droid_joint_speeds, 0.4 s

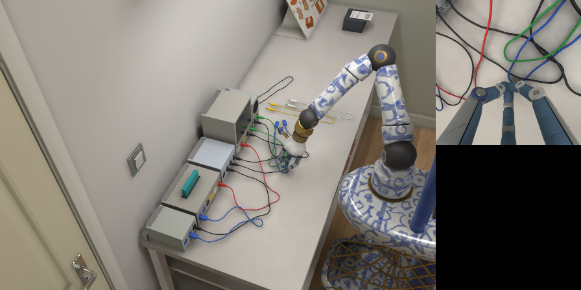R joints 63 43 68 132 112 -29 20, 461 11 867, 27 19 -94, -79 -52 -33, 0, tips 0 -6 147, 6 4 147, -7 4 147. Torso joints 513. Base. Camera 68 1230 2287, 35 -61 -71, -90 -43 -8

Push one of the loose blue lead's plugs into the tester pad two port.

[-0.11, 0.03, -0.10, -0.01, -0.13, 0.02, 0.12, 1.00, 0.000, 0.000, -0.002, 0.000, 0.003, 0.002, 0.000, 0.000, 0.000, -0.002, 0.000, 0.000, 0.000]
